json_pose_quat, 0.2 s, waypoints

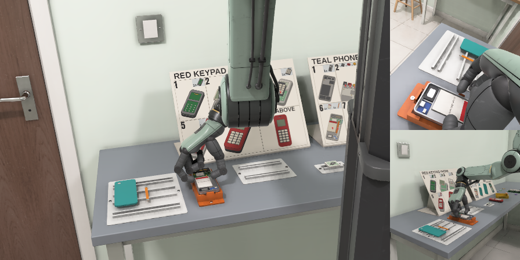R 268 -343 829, -14 23 -96, 91 42 -3, 26, tips 22 24 129, 22 87 130, 8 53 78, -14 51 69. Base. Camera 8 562 1350, 27 -89 -37, -96 -26 -6
{"arm": {"position": [0.268, -0.343, 0.829], "rotation": [0.120, -0.537, -0.833, -0.059], "gripper": 0.026, "thumb": [0.022, 0.024, 0.129], "index": [0.022, 0.087, 0.130], "middle": [0.008, 0.053, 0.078], "ring": [-0.014, 0.051, 0.069]}, "base": [0.000, 0.000, 0.000]}

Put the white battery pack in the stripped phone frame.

{"arm": {"position": [0.268, -0.344, 0.829], "rotation": [0.117, -0.541, -0.830, -0.060], "gripper": 0.028, "thumb": [0.022, 0.025, 0.128], "index": [0.022, 0.090, 0.130], "middle": [0.008, 0.053, 0.085], "ring": [-0.014, 0.049, 0.077]}, "base": [0.000, 0.000, -0.001]}
